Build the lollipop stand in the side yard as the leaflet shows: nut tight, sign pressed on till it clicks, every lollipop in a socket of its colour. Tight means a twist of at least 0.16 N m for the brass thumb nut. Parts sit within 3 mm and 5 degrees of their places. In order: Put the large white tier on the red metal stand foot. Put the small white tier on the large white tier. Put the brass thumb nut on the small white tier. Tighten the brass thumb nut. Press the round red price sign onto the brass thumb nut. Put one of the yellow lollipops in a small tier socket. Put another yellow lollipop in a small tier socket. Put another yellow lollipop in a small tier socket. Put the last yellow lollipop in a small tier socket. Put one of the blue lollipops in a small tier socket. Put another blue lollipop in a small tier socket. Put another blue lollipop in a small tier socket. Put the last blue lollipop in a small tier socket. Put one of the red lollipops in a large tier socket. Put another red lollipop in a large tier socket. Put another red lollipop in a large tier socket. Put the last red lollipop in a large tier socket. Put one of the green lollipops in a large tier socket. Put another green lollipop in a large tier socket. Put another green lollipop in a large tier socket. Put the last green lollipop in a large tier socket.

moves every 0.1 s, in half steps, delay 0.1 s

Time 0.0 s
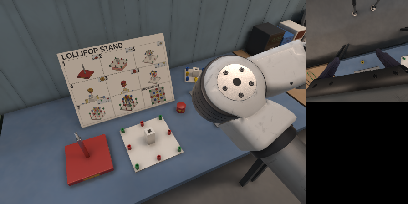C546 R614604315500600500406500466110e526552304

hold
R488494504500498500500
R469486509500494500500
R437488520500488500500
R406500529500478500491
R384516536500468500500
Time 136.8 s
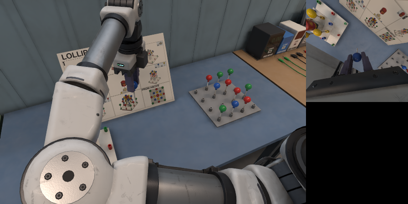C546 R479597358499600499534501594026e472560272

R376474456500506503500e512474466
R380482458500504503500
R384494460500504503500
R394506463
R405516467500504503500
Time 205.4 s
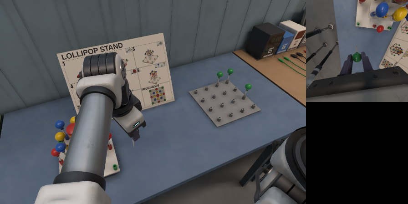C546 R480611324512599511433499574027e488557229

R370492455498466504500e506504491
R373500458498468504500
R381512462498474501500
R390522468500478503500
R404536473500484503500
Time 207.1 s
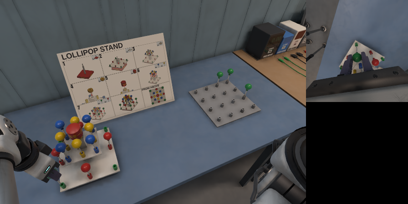C546 R428630305505599514409498542027e483569230

R500504503
R500508503
R500512500
R502518499
R500524500
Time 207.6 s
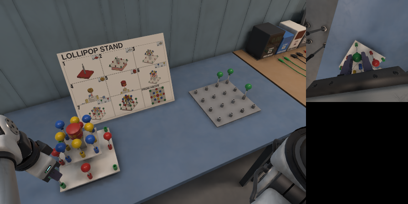C546 R428632306505599513409499542027e483570231

R500524500
R500518500
R500510500
hold
R500500500
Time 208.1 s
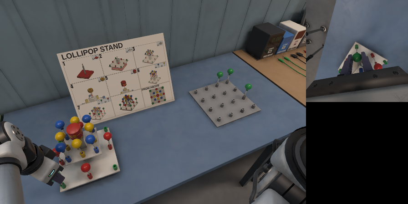C546 R428636306505599513409499542027e482572230

hold
hold
hold
R500500500500500500515
R500500500500500500508
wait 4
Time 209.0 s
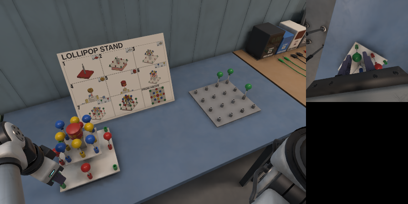C546 R428636306505599513409499542035e482572230

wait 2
R500470500
R501438502
R509408508
R521398517502502499500e506456508
R536402531500504497500e506458511
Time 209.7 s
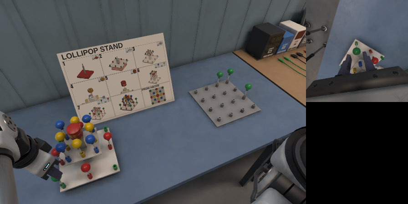C546 R428628306505599513409499542035e483567231

R551420541499504498500
R570444555500508500500
R584462567500510500500
R595482576502512499500
R603498582502516499503
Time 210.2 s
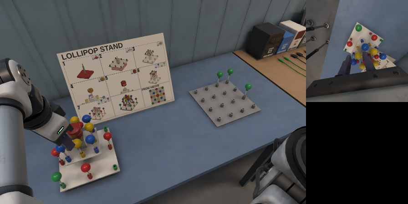C546 R443607318506599513411499546035e485557234

R607508584500518497500
R608510586500520497500
R607512584502520499500e478498557
R607512584502522499500e471512565
R608512586502524499500e470514576
